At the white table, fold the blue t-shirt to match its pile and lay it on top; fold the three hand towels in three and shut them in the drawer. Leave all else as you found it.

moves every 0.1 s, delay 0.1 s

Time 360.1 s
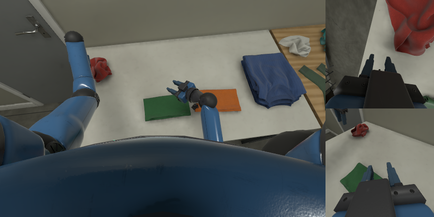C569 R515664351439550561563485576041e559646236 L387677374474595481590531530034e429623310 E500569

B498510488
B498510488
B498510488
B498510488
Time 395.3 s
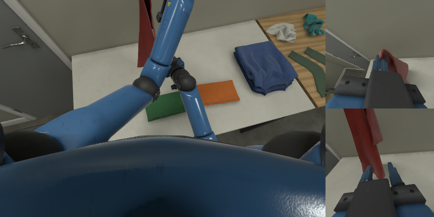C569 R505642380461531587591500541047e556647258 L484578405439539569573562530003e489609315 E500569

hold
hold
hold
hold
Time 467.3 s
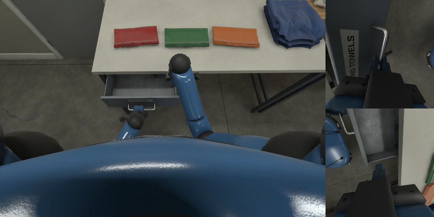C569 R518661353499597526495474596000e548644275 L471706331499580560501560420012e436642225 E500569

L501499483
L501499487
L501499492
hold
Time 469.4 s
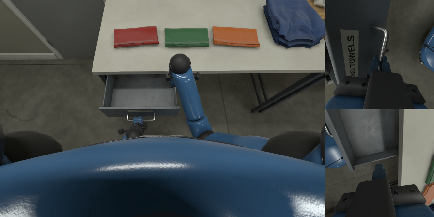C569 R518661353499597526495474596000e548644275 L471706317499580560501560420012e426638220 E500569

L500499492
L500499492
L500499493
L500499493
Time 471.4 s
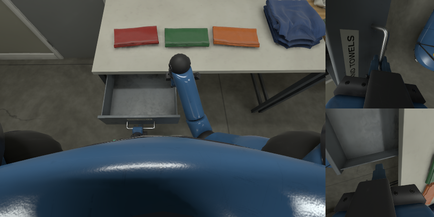C569 R518661353499597526495474596000e548644275 L472706304498580560502560420012e411634224 E500569

L500499493
L500499493
L500499493
L500499493
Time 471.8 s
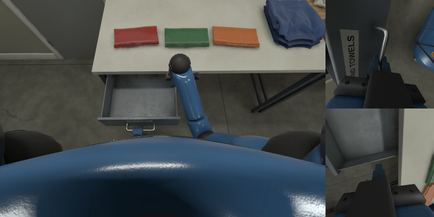C569 R518661353499597526495474596000e548644275 L472706302498580560502560420012e408633226 E500569

L500499495
hold
hold
L500499499500500500514
L500499499500500500508
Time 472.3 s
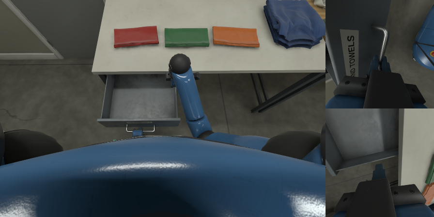C569 R518661353499597526495474596000e548644275 L472706300498580560502560420012e407633227 E500569

hold
hold
hold
hold
L500500500500500500508
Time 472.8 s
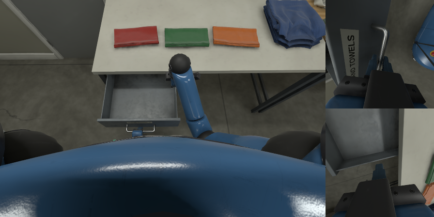C569 R518661353499597526495474596000e548644275 L471706300498580560502560420020e407632228 E500569

hold
hold
hold
hold
hold
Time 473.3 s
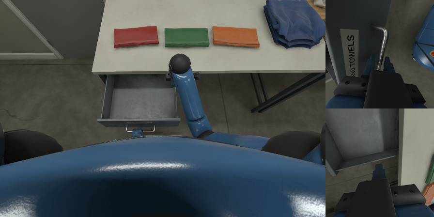C569 R518661353499597526495474596000e548644275 L471706300498580560502560420028e407632228 E500569

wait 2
L500497499499501500500
L498488495494501500500
R500500500500500500514 L496478492490501500500
R501499500500500500506 L496472493489502499500
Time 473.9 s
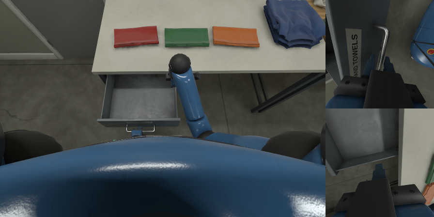C569 R518661353499597526495474596000e548644275 L471701298499584554501554416028e408631222 E500569

R501499501500500500508 L497470497488501499500
R502499503501500500500 L497467500488500500500
R504499504501500500508 L497466503489500501500
R504498505501499500500 L498468506492500500500
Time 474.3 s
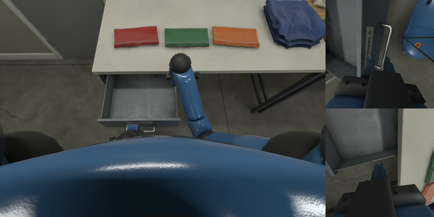C569 R519660354499596527495473596009e548644275 L469686298500592538500538408028e419632214 E500569

R503498507501499501504 L499471509496500500500
R503498509 L501474515499499501500
R503498510500499500503 L502476523502498501503
R502499512 L503478530504498500500
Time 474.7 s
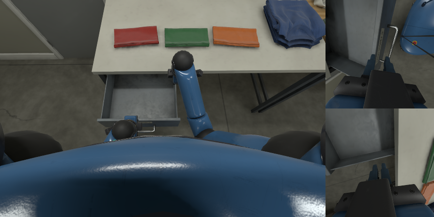C569 R521660358498596528494472596016e548643278 L469674305499593536501536407028e428637218 E500569

R502499514500499500503 L503480533504498500505
R502498515 L503483533503498500500
R501498515500500500503 L503486533
R500498515500500500500 L503488532501499500500
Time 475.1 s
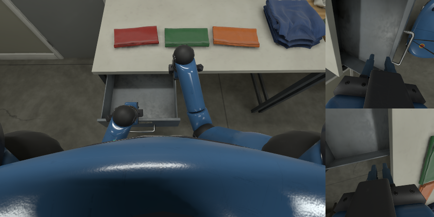C569 R521659364498596527493473596022e547641283 L471667319499592540503540408033e439644229 E500569

R500499515500499500503 L503489532501499500504
R500498516 L502490532500499500500
R499498516500500500503 L502490532
R499499516499500500500 L503491533
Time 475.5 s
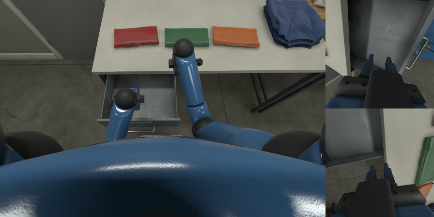C569 R521659371498596527492473596028e545639288 L472662333499592540504540408037e447647245 E500569

R499499516499500500503 L503492534499499500503
R499499517 L503493534
R499498517500499500503 L502494534
R499499517499499500500 L502495534499499500500
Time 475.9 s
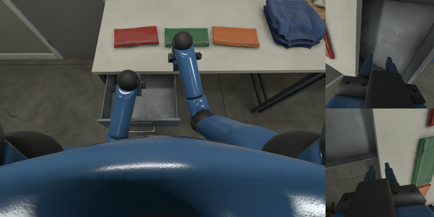C569 R521658379498597526492474596034e544635295 L473659349498592539505539408040e453647261 E500569

R499499517499500500503 L502495534499499500504
R499499518 L502497534
R499499518499499500500 L502498533499499500500
R499499517 L502499533498499500500
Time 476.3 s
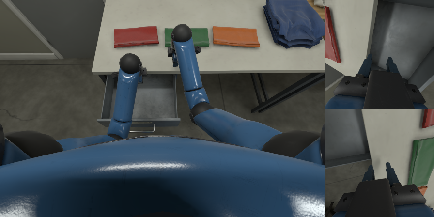C569 R520658387497597524491476597037e543631302 L474658364498593537507537407044e457644276 E500569

R499499517499500499504 L502499533498499500500
R499500517499500499500 L502499533497499500500
R499500517499499500503 L502500533496499500503
R499500518499499500500 L501500532496499499500
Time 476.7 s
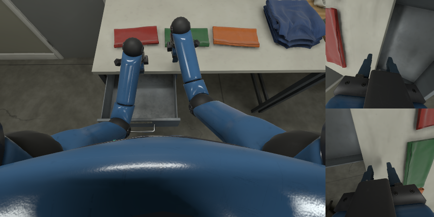C569 R520658394498598522490478597044e542626309 L475658379497595532508532406044e459638290 E500569

R499499518499499500500 L501499532495498499500
R499499518498499500500 L501499532495498500500
R499500518498499500504 L502500532495499500500
R499500516 L502500529494499499500
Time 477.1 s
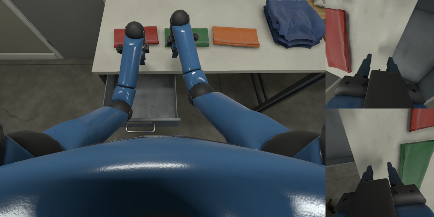C569 R519658403498598519489481598048e541619316 L475659393497597524510524403047e461629306 E500569

R499500514499499500500 L501499525495499499500
R499500510 L500499518497499499500
R499499507499500500500 L500499512498500500500
L500499506499500500500
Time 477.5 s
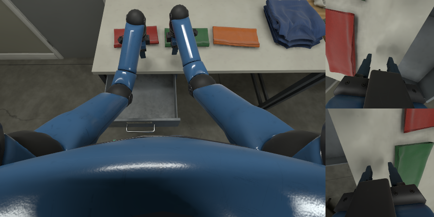C569 R519659407498599517488483598048e540613321 L475659402498598517512517402047e462620315 E500569

hold
hold
hold
hold
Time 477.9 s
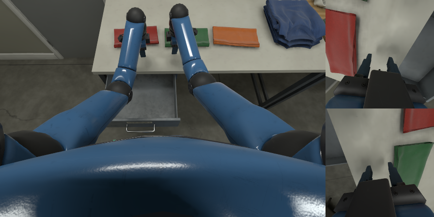C569 R519659408498599517488483598048e540613321 L475659402498598517512517402047e462620316 E500569

hold
B503504500
B509512500
B515521500
B520528500
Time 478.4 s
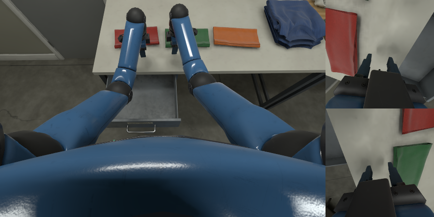C569 R518658408497598517488482598048e537613323 L475658403497598518512518402047e459620318 E500569

B524533501
B526536501
B527537500
B527537500
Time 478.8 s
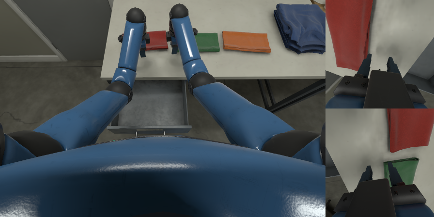C569 R519659407498599517488483598048e538613322 L475659402498599517512517402047e460620317 E500569

B525534500
B521530500
B517524500
B512516500
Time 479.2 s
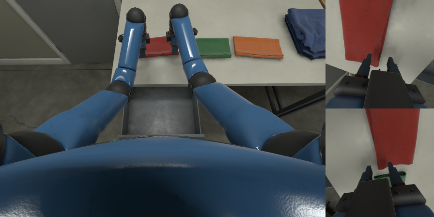C569 R519659407498599517488483598048e540613321 L476659402498599517512517402047e462620316 E500569

B506507500
hold
L503498498
hold
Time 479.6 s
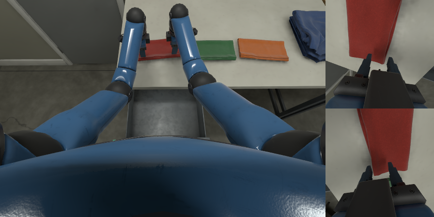C569 R519659408498599517488483598048e540613321 L475659402498599517512517402047e462620316 E500569

hold
hold
hold
hold
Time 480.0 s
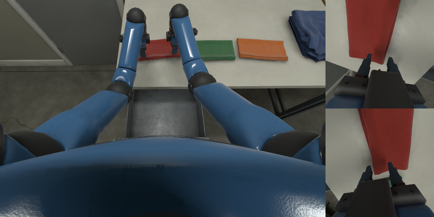C569 R519659408498599517488483598048e540613321 L475659402498598517512517402047e462620316 E500569

hold
R500502499 L501502499
R500506500 L500507500
R500511500 L499511501
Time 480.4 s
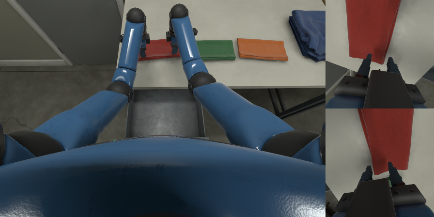C569 R519659408498599517488483598048e540613321 L475659402498598517512517402047e462620316 E500569

R500514500 L499513501
R500515500 L500514501
R500514499 L500514500
R500513499 L500513500
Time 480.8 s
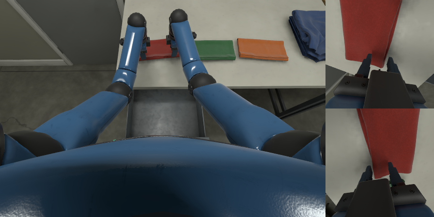C569 R519665408498599517488483598048e540614320 L475666403498599517512517402047e462621315 E500569

R500511500 L500511500
R500508500 L500508501
R500505500 L500505501
R500503500 L500502500
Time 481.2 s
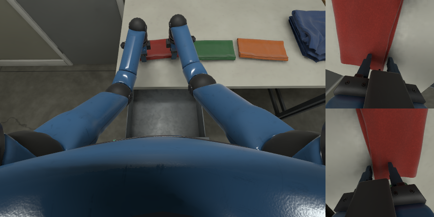C569 R519670408498599517488483598048e540614320 L475670403498599517512517402047e462621315 E500569

hold
hold
hold
L500500500
R500502500 L500501500
